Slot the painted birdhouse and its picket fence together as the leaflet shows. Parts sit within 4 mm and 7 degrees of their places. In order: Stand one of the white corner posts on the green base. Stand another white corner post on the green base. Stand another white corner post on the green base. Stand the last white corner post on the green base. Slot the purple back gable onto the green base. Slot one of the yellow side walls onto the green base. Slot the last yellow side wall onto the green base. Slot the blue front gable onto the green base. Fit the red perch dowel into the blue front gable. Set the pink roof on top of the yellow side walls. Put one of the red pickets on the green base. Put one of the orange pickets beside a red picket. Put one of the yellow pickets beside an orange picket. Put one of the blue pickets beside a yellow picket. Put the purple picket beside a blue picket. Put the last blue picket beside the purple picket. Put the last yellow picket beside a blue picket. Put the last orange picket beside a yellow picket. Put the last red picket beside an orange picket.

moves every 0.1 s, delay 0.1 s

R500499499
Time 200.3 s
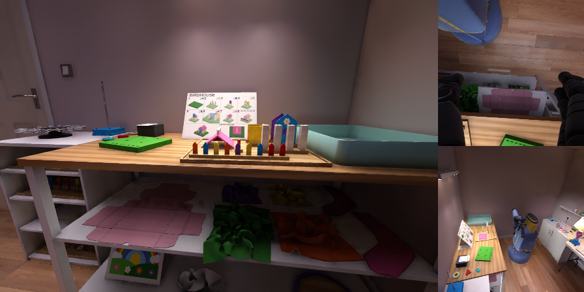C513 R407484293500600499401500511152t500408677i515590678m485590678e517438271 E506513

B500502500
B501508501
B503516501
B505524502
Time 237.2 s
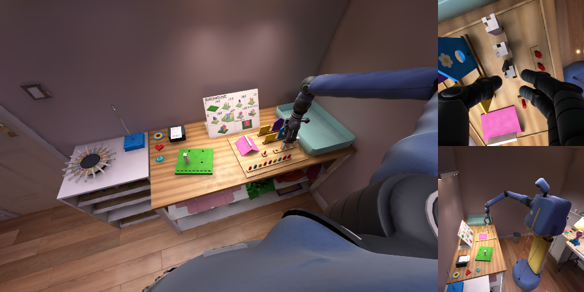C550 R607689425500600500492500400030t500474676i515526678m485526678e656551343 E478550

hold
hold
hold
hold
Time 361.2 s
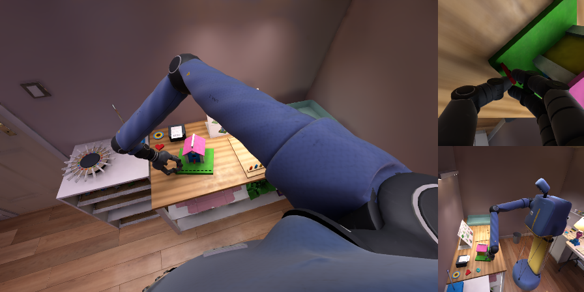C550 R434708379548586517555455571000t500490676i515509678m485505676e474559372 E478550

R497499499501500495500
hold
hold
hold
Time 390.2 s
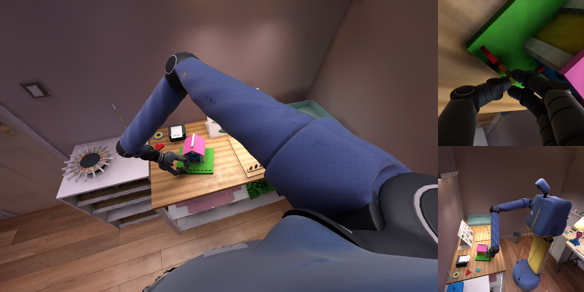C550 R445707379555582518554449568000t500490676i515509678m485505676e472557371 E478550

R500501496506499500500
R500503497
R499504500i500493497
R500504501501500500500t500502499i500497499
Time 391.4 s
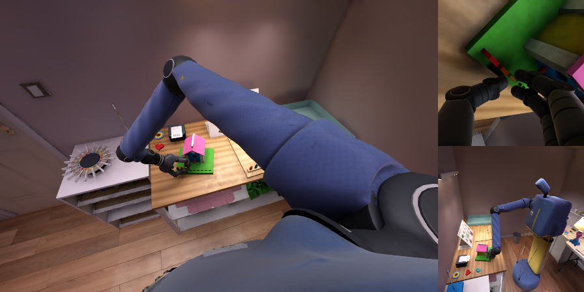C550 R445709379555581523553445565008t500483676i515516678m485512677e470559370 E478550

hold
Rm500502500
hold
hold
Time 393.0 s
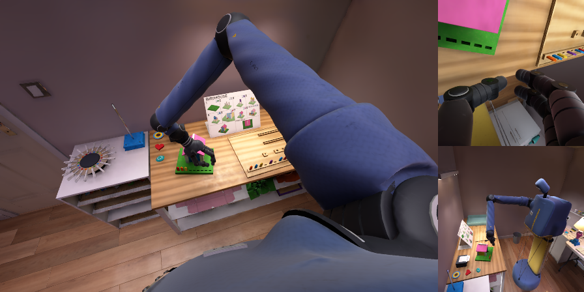C550 R486688376555582485583449523012t500482676i515517678m485517678e514538389 E478550

R548491500498527501500
R548491501499526501500
R547493502499526501500
R547495504499527501500
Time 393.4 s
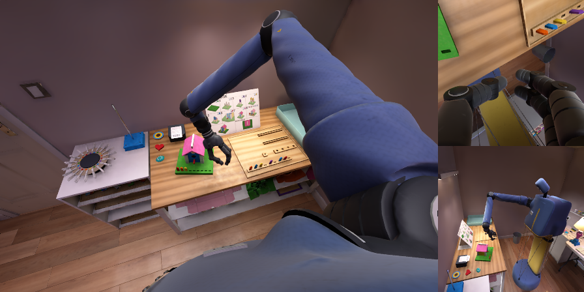C550 R506685376543583464586451489012t500482676i515517678m485517678e549538394 E478550

R547496506499526501500e577503491
R547498507499526501500e574505486
R547499508500526501500e576508481
R548501509500526502500e576510476
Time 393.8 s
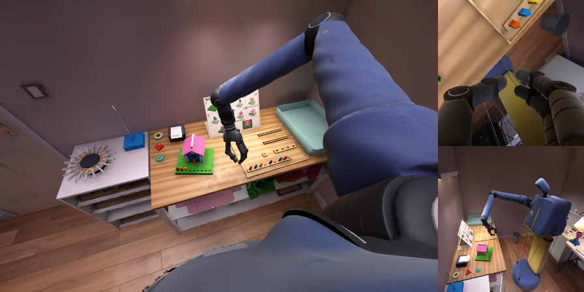C550 R526683379523583449576452457012t500482676i515517678m485517678e583539389 E478550

R548501510500527502500e573510472
R549504512500528502500e568510469
R550506514501528501500
R550507516501528501500
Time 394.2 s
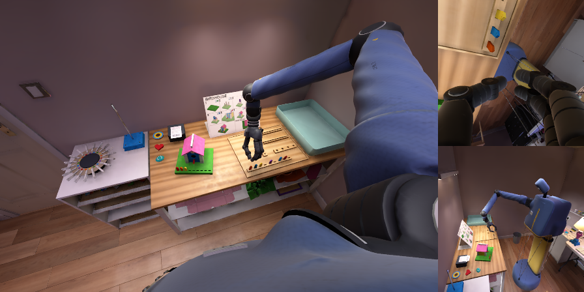C550 R547685384499583445554454430012t500482676i515517678m485517678e615542377 E478550

R549508517502528502500
R549509518502529502500
R549509516502529501500e550520457
R550509517502528501500e544519457
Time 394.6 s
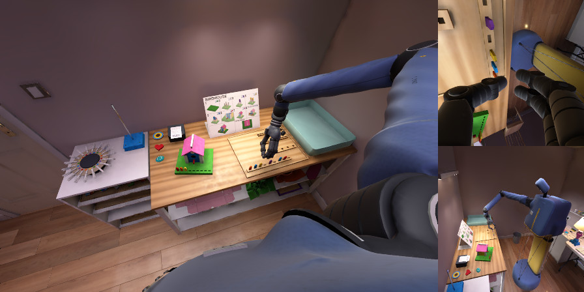C550 R568689392474584452520456413012t500482676i515517678m485517678e641549359 E478550

R552510518502527501500
R549514518502523501500
R543517516502517500500
R527520510501509500500
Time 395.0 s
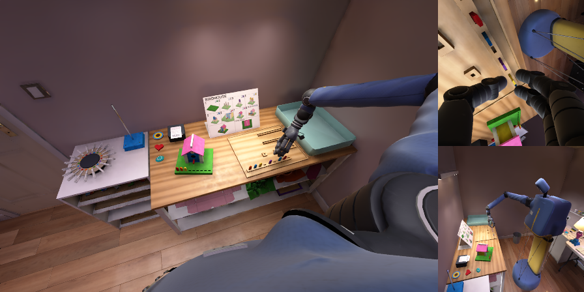C550 R589694401457584467486458411012t500482676i515517678m485517678e657555342 E478550

R512518504501503500500
R502511500
R500502499
hold
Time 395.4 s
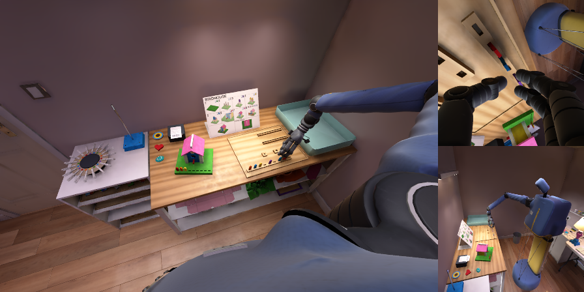C550 R597702403454584471478458412012t500482676i515517678m485517678e657558341 E478550

hold
R499506497501501499500
R499513496501502499500
R499516497
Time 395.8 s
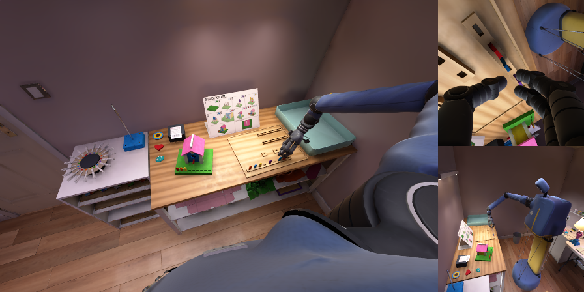C550 R598703404454585472478459412012t500482676i515517678m485517678e657558341 E478550

R499514498500501500500
R499508499
hold
hold
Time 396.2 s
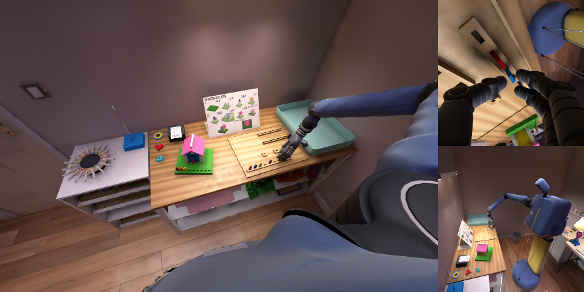C550 R597710403454585473476459412012t500482676i515517678m485517678e656560342 E478550

Rt500503500i500496500m500497500
Ri500495500m500496500
Rt500504501i500495500
Rt500504501i500495500m500496500
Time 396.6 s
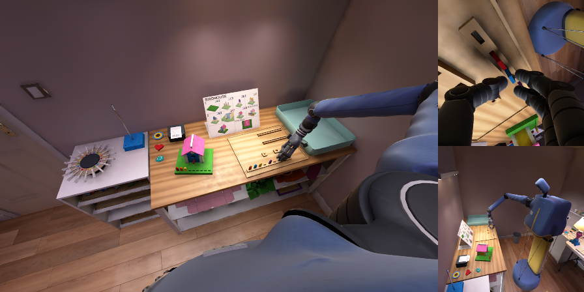C550 R597710403454585473476459412008t500484676i515514678m485515678e656560342 E478550

Rt500504500i500495500m500496500
Rt500505500i500495500m500496500
Rt500505500m500496500
Rt500501499i500498499m500500499
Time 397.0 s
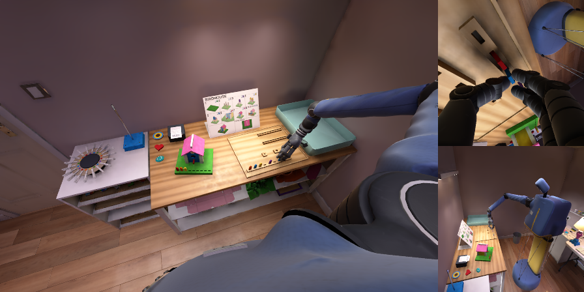C550 R597710403454585473476459412000t500488677i515510679m485511678e656560342 E478550

Rt500503498i500496498m500499499
Rt500505497i500493497m500497499
Rt500507497i500493497m500496499
R499496498t500507497
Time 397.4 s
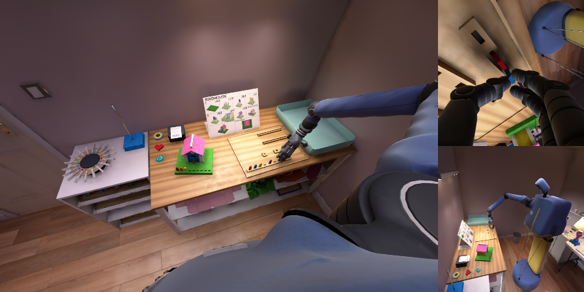C550 R597710403454585473476459412000t500489676i515509678m485509677e656560342 E478550

R499486498i500493497
R498475498i500492497m500498499
R488466497500497500500
R475462495500493499500
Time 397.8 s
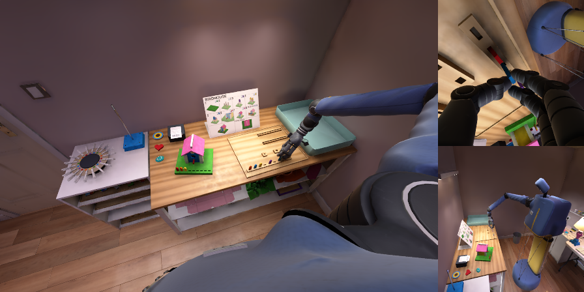C550 R597705403454585473476459412000t500490676i515509678m485506676e658559340 E478550

R462469494500484497500
R455480493500476497500e467490540
R451488493500472496500
R451490493501471496500
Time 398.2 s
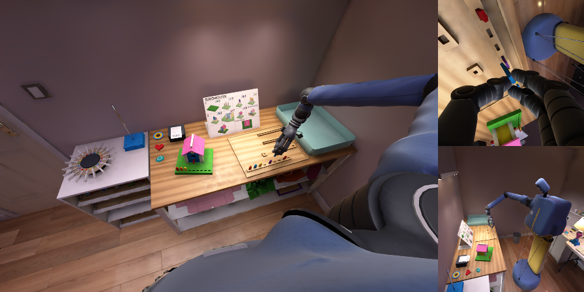C550 R583693401463586465494461408000t500490676i515509678m485505676e653554347 E478550

R451492491501471496500
R450492490501472497500
R449493490502472497500e445491542
R449494489503472497500e443489539
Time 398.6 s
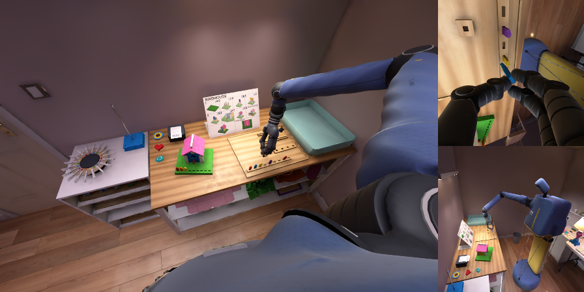C550 R563689397485588456531462413000t500490676i515509678m485505676e635551364 E478550

R450494490503472497500
R450495490503472497500
R450496490503472498500
R450496489503472499500e438491526
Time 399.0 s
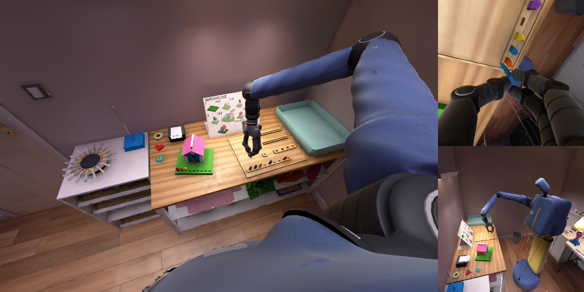C550 R542689393507591458563463432000t500490676i515509678m485505676e611547380 E478550

R450497489503472499500
R450497489504472499500
R451499489504472500500
R451500489504472501500
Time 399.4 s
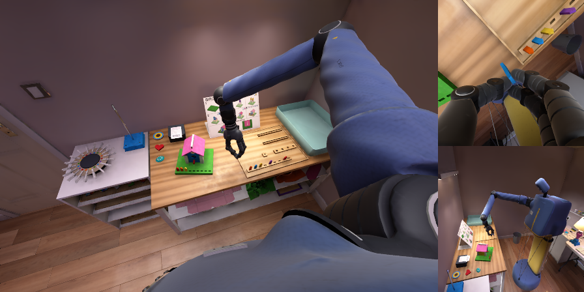C550 R521688389525592470586465462000t500490676i515509678m485505676e583543390 E478550

R451500489504472501500e438496508
R452500489503472501500e438496505
R452501489503473501500e443496503
R451502489503473502500
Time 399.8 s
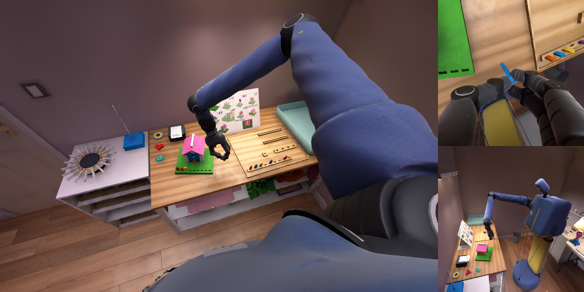C550 R500687386533593487594466500000t500490676i515509678m485505676e557539394 E478550

R452504489503472502500
R453504489503472503500
R454504489503472504500
R457505490503472504500e462499494
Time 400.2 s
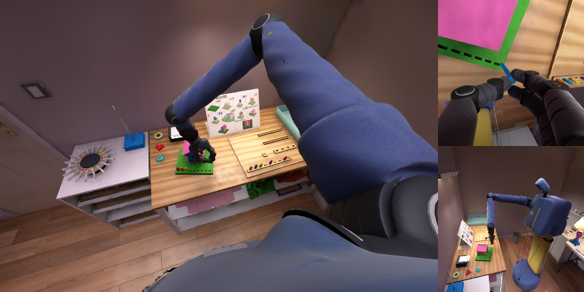C550 R480690382532594505587468537000t500490676i515509678m485505676e534540393 E478550

R458510491502474503500e462503493
R459516491502476503500e465510493
R468523493501484503500e478522496
R479526495500492502500e496537501
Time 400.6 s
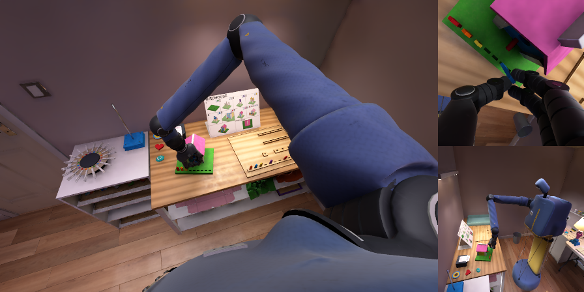C550 R461694379524595519568470567000t500490676i515509678m485505676e517540390 E478550

R491522498500497501500
R499516500
R500508499
hold
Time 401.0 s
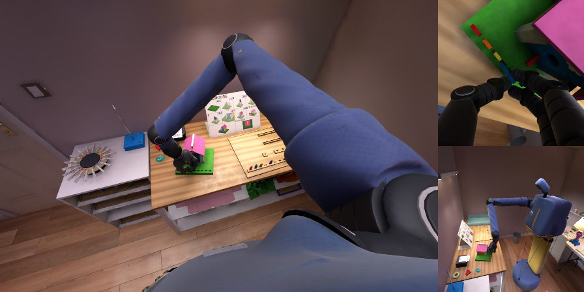C550 R456705378521596520563471572000t500490676i515509678m485505676e514552390 E478550

hold
hold
hold
hold
hold
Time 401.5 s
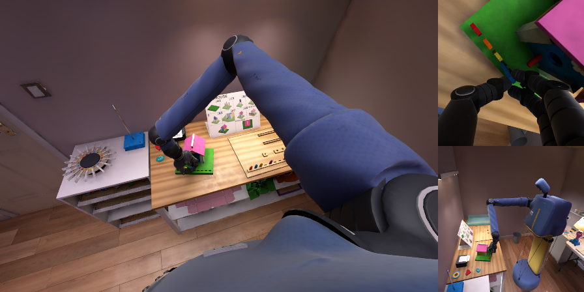C550 R456705378521596521563471572000t500490676i515509678m485505676e515552390 E478550

R500499499
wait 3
R499498501500501501500t500505498i500491496
R498499502499502501500
R498500501
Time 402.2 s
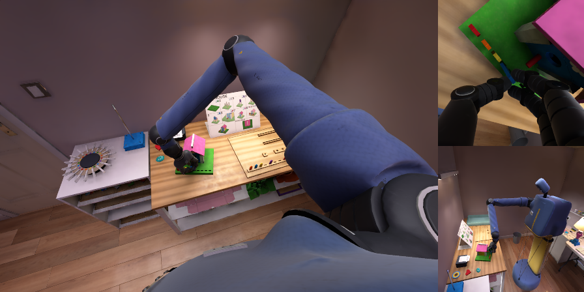C550 R456705379520596520564472571000t500490676i515509678m485505676e515552390 E478550

R499501499
R499501499
R499502499
R499501499500500498500
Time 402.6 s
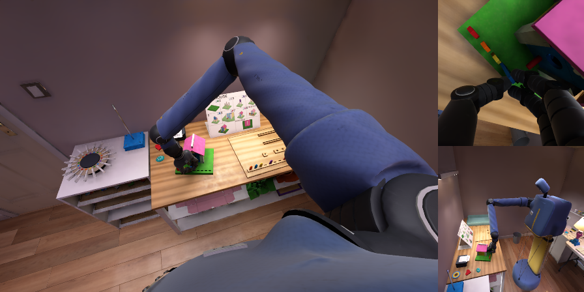C550 R455706379520596519564472571000t500490676i515509678m485505676e516553390 E478550

R499500499500501495500
R496500499500501491500
R493500499500501487500
R491500499501501485500
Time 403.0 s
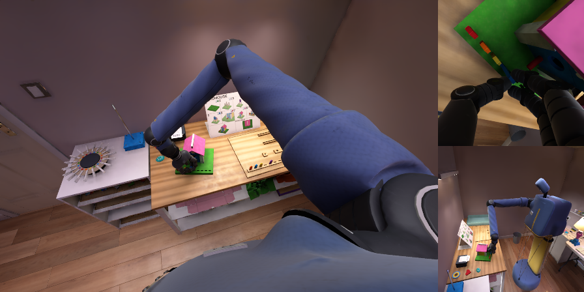C550 R454707379529594518562467571000t500490676i515509678m485505676e509554388 E478550

R492500499501501485500e446507478
R493500499500501486500e444502475
R492499500500501488500e451500475
R495499499501500493500e467503483
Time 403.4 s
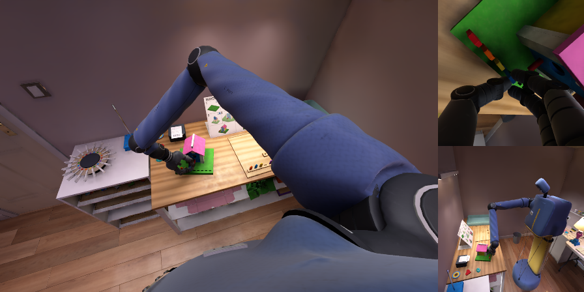C550 R452708379548586518555455570000t500490676i515509678m485505676e488556380 E478550

R498499499501500497500e487502492
hold
hold
hold
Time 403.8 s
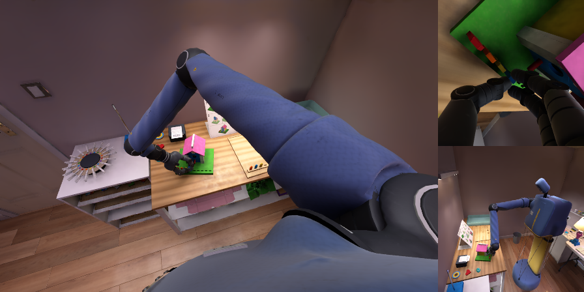C550 R452708379552583518553452570000t500490676i515509678m485505676e480556376 E478550

hold
hold
R499499498
hold
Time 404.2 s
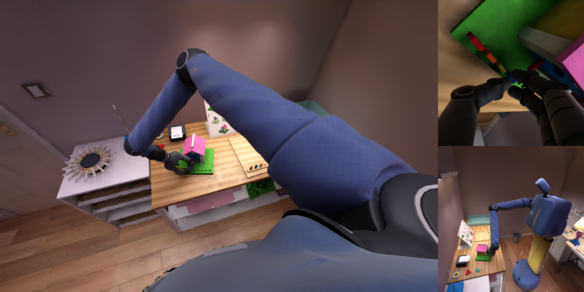C550 R452708379552583518553452570000t500490676i515509678m485505676e480556376 E478550

hold
hold
R500493498500500501500
R502488498500500502500
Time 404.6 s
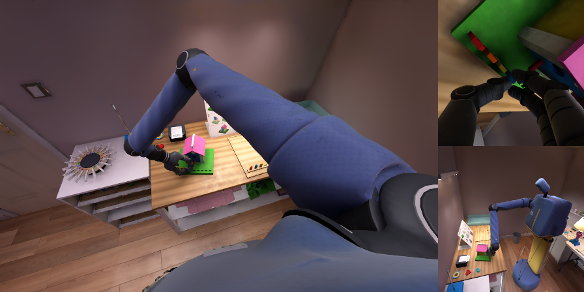C550 R451708379552583518553452570000t500490676i515509678m485505676e480557376 E478550

R504490498500499506500
R505495498501499509500
R506497499501500511500
R506498499500499511500
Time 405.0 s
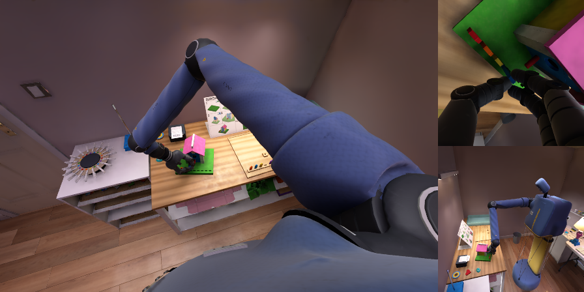C550 R453705379543588519557457570000t500490676i515509678m485505676e487551380 E478550

R505498498500499511500
R504498497501499512500e541501516
R505497498501500511500e549509518
R506498498500500510500e544509515
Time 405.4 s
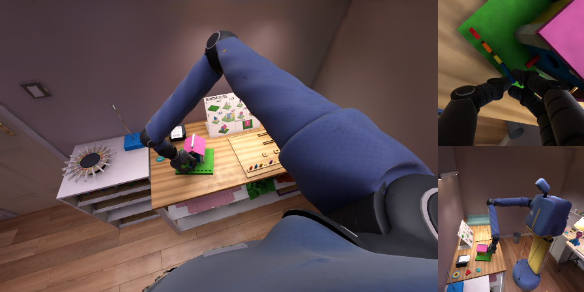C550 R455704379528594521563466570000t500490676i515509678m485505676e502548386 E478550

R504498499500499506500e525503508
hold
hold
hold
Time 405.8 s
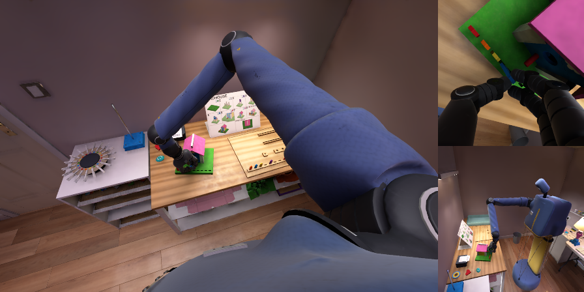C550 R455703378521596521564471571000t500490676i515509678m485505676e513549390 E478550

hold
hold
R501499499
R501499499
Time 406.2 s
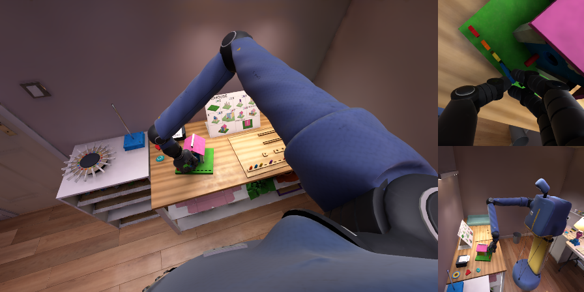C550 R456704379521596521564471571000t500490676i515509678m485505676e513549390 E478550

hold
R500499499
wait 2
R498501500499501501500
R497503500499502501500
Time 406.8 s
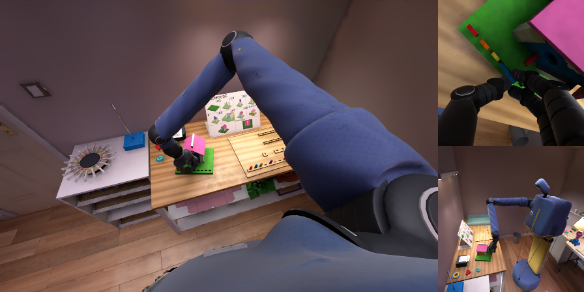C550 R456704379521596521564471571000t500490676i515509678m485505676e514549390 E478550

R498503500
R499503499
R499503499
R500502499
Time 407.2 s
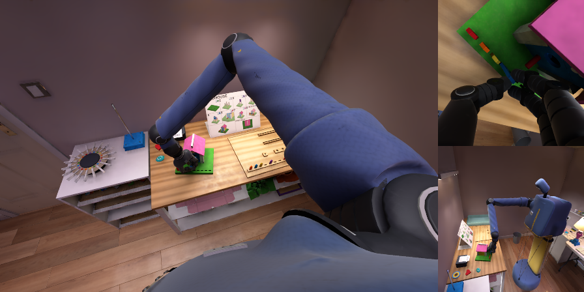C550 R455705379520596520566472570000t500490676i515509678m485505676e514551390 E478550

R500501499500500498500
R499500499500500496500
R496500499500501492500
R494500499500501487500
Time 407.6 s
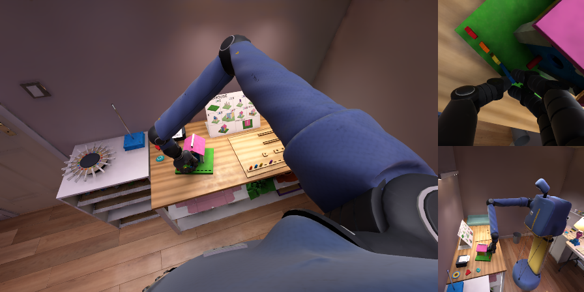C550 R455707379523595519565470570000t500490676i515509678m485505676e512552389 E478550

R492500499500501485500
R491499499500501484500
R492500499500501485500e446507475
R492501499501501488500e448503474
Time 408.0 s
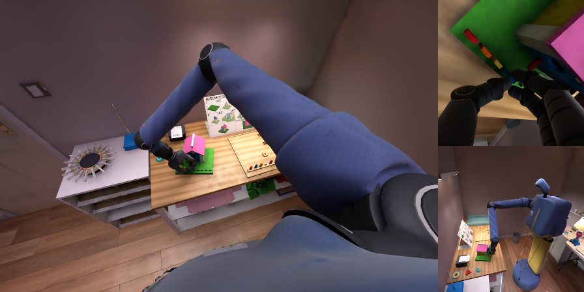C550 R453707379542589518559458569000t500490676i515509678m485505676e494556383 E478550

R494499500501501493500e468503483
Re487504493
R501498499
hold
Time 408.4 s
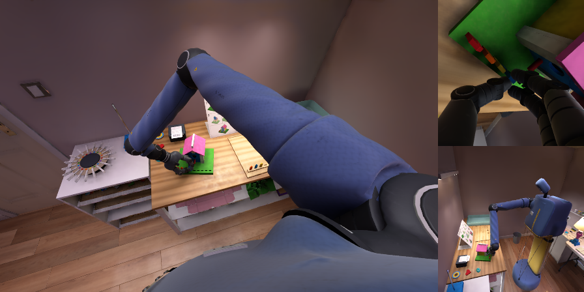C550 R452708380552583517555451568000t500490676i515509678m485505676e481557376 E478550

R499499499501499500500
R498500498503499499500
R498501497505500499500
R499503497504500500500
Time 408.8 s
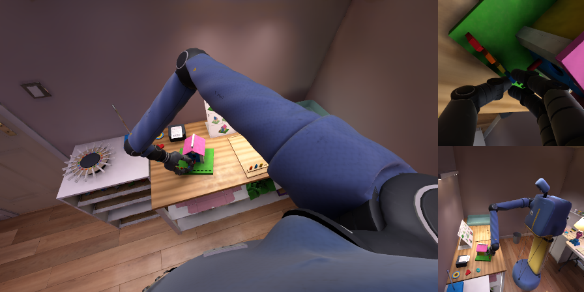C550 R451708379552583519554450568000t500490676i515509678m485505676e479557375 E478550

R500504499t500503499i500493497
R501503500t500501500i500497499m500499500
Rt500499500i500501500m500501500
Rt500498500i500502500m500503500
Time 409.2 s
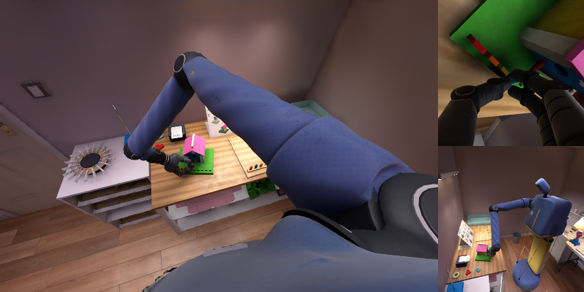C550 R451710379552582522554448566000t500490676i515509678m485505676e478558374 E478550

Rt500496500i500503500m500504500
Rt500495499i500504499m500505500
Rt500493500i500507499m500507501
Rt500496501i500505500m500507502
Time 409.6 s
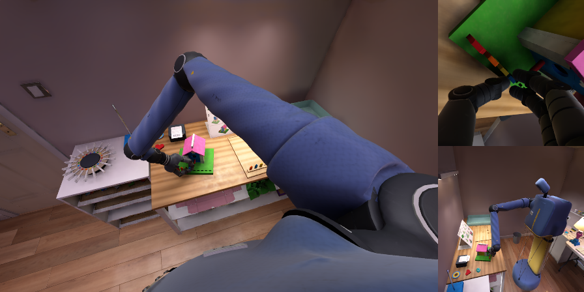C550 R451710379552582522554448566002t500486676i515512678m485509676e478558374 E478550

Rt500498501m500506502
hold
hold
hold
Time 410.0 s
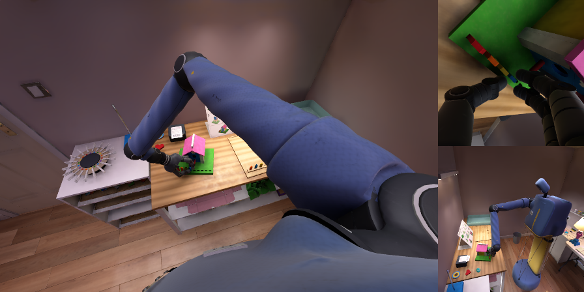C550 R451710379552582522554448566012t500482677i515517678m485515678e478558374 E478550

Rm500501500
hold
R499498498
hold
